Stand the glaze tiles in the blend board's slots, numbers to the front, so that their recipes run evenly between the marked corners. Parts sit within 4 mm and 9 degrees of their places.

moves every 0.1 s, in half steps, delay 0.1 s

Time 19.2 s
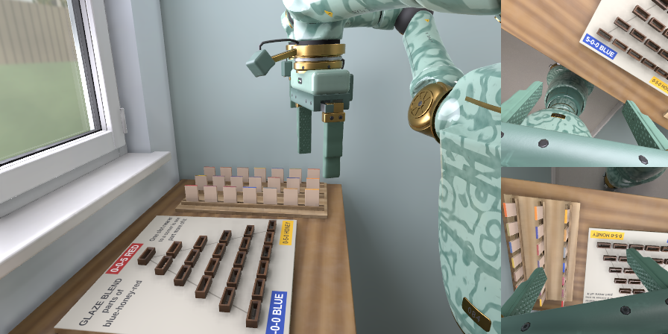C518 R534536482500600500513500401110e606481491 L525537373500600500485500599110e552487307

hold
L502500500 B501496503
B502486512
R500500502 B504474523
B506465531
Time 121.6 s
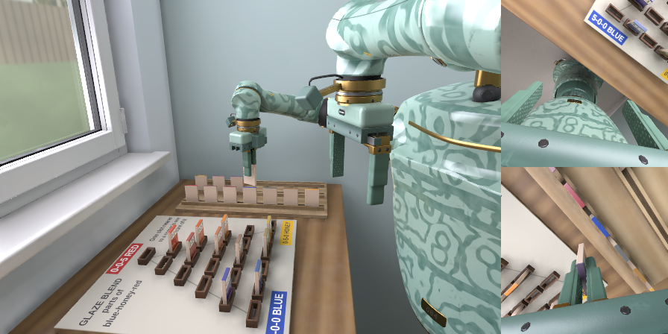C518 R499583490500600502565499576007e562545524 L541549377500600500479500598110e555497307

R488500388498534500500
R488498388498532500500
R488498388498532500500
R488500388498532500500e419470456
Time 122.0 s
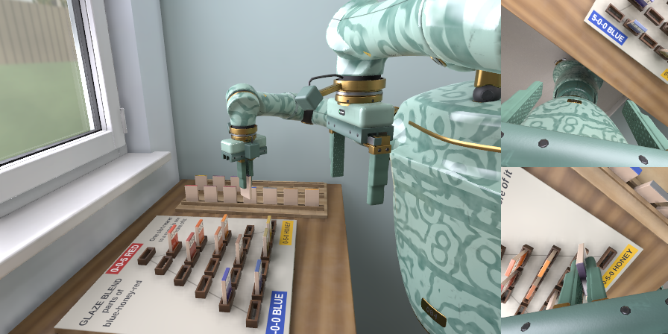C518 R497583466500600502582499557007e547540519 L541549377500600500479500598110e555497307

R489500390498532498500
R487498390496534501500
R486500388496534501500
R489500390498532500500
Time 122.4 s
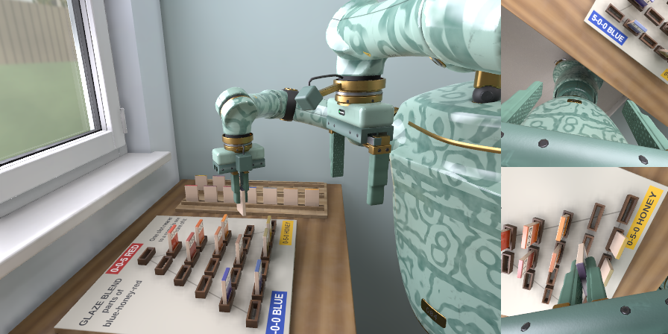C518 R494583442500600502594499535007e529535507 L540549377500600500479500598110e555497307

R489502390498532500500
R489516392498532500500
R489530400498534498500
R492548426498534500500
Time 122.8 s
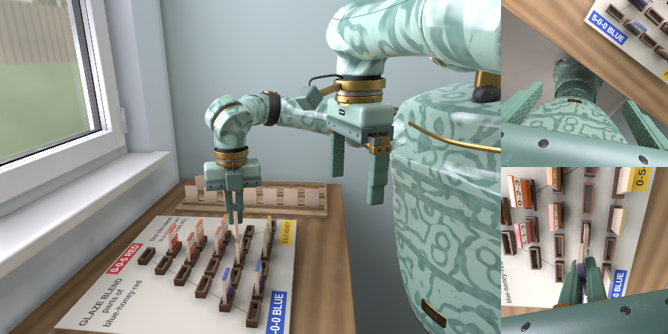C518 R491585419501600502599499511007e514534489 L541549377500600500479500598110e555497307

R494562452498532500500
R497556478498528500500
R499540494500522500500
R502520500500512500500
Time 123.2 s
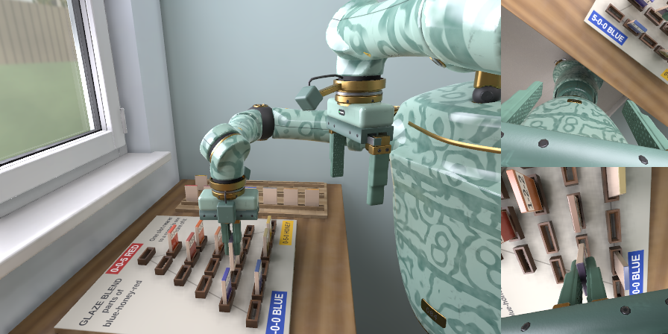C518 R490597410501600501599499488007e508542480 L540549377500600500479500598110e555497307

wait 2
R500498500
R500500500
R500506498502500502500
R497512497
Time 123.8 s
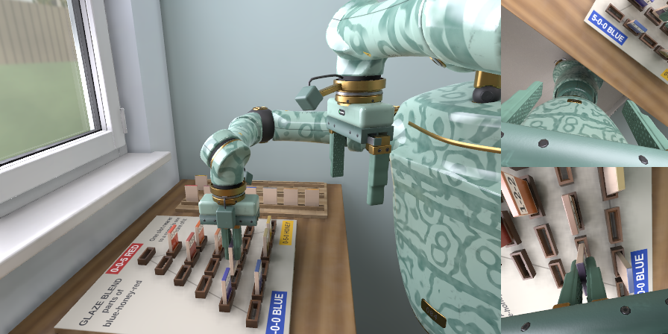C518 R490599410501600501599499485007e508544479 L541549377500600500479500598110e555497307

R498520498502500502500
R500526500
R502524502
R500518502500500500521e500502502
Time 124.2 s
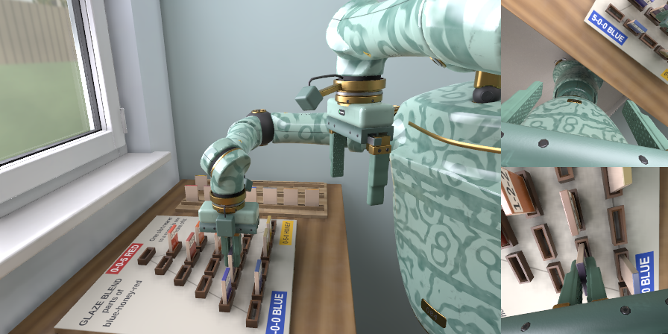C518 R490604410501600503599500485007e508546478 L541549377500600500479500598110e555497307

R500508500
hold
hold
hold
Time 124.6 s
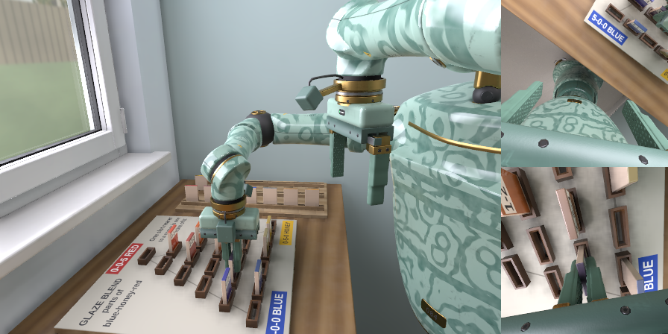C518 R490605410501600503599500485007e507546478 L541549377500600500479500598110e555497307

hold
R502496500
R502478502
R501456504
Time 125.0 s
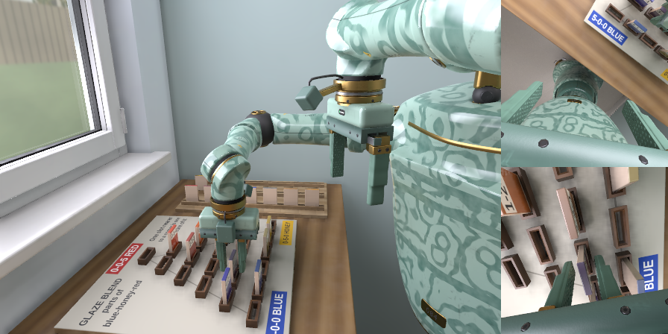C518 R490605410501600503599500485028e507546478 L541549377500600500479500598110e555497307

R501438516500492500500
R501430533500484500500
R501446563500474500500
R499468592500468502500
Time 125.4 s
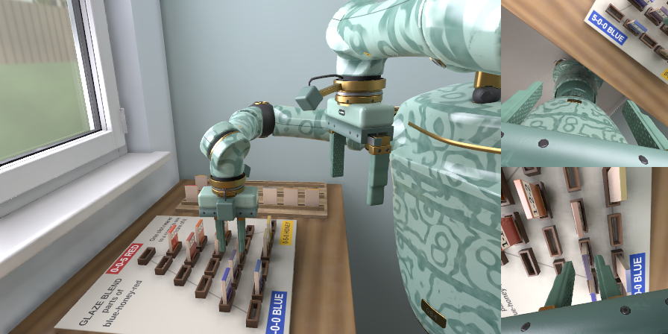C518 R490593413501600503600500491028e509539482 L541549377500600500479500598110e555497307

R500486606500464500500
R499494611500464500500
R499498609500464500500
R499500609502464500500
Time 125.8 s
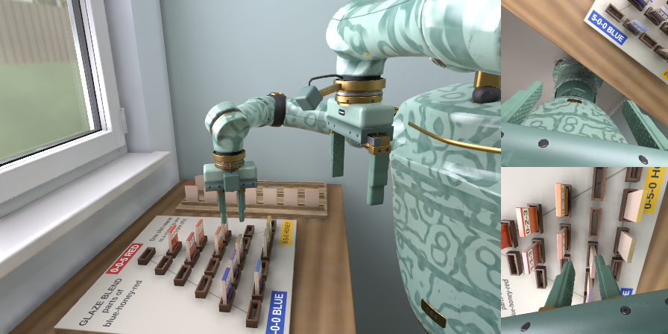C518 R490589435500600501599500517028e521537500 L541549377500600500479500598110e555497307

R499500609502464500500
R499500611502464500500
R499500611502464502500
R499502611502464502500
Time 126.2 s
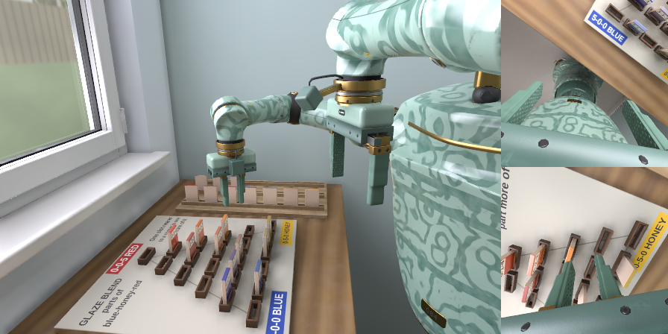C518 R489589462500600501589500546028e540540515 L541549377500600500479500598110e555497307

R499500611502464500500
R499500611502464500500
R499500609502464500500
R499500609502464500500
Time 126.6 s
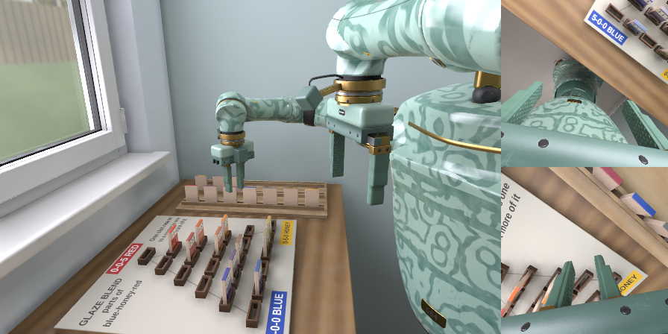C518 R489589485500600500573500569028e553543521 L541549377500600500479500598110e555497307

R499500609502466500500
R499500611502466500500
R499500611502464500500
R498502607502464500500e513506503
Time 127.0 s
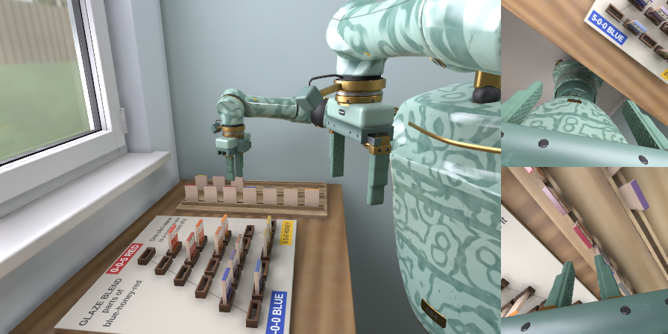C518 R489589506500600500555500584028e558544523 L541549377500600500479500598110e555497307

R499510598502464502500e506506501
R499516582502464502500e502502500
R500520555502470500500e498498500
R500524529502478500500e498500498
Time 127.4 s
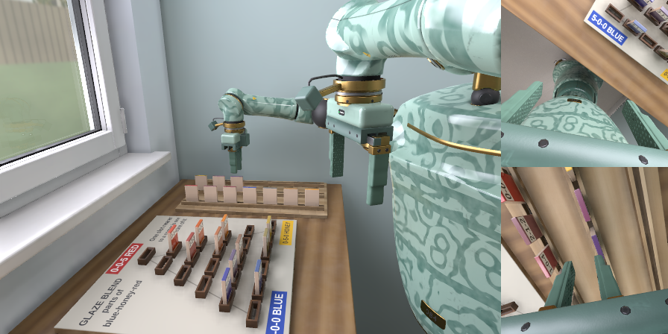C518 R488592528500600499527501596028e560545524 L540549377500600500479500598110e555497307

R499516513502488500500e498502500
hold
hold
hold
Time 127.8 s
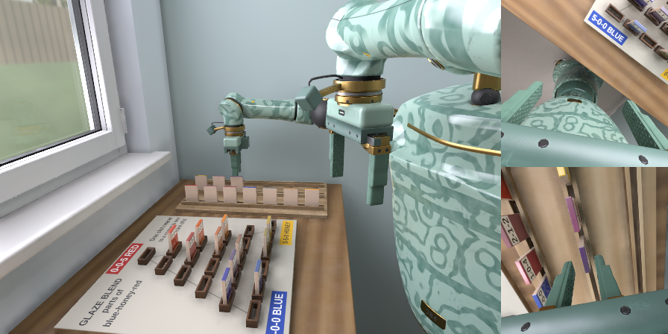C518 R488594531501600500519500598028e560545524 L540549377500600500479500598110e555497307

hold
R500516500500498502500
R500534500
R500544502
R500544500
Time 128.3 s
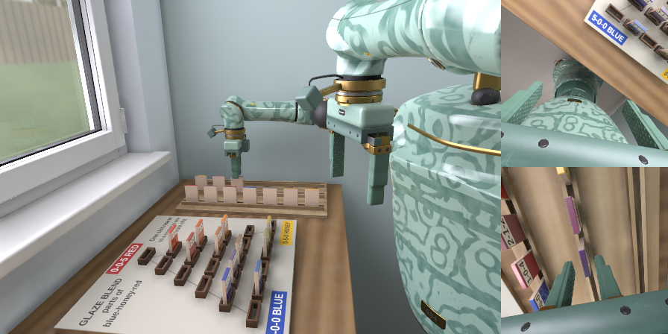C518 R488598531500600500519500598028e560546524 L541549377500600500479500598110e555497307

R500534500
R502518500
R502506500
hold
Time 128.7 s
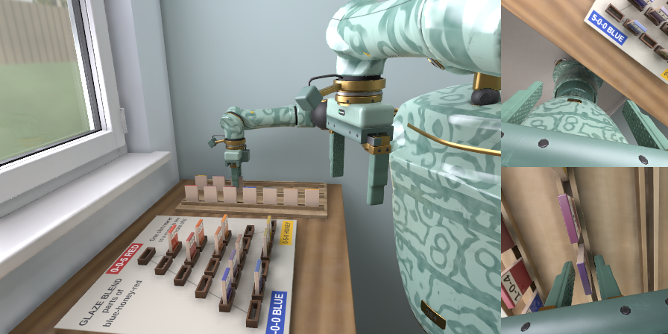C518 R488606531500600500519500598028e560546524 L541549377500600500479500598110e555497307

hold
R500498500502500500472
hold
R502500500500500500500
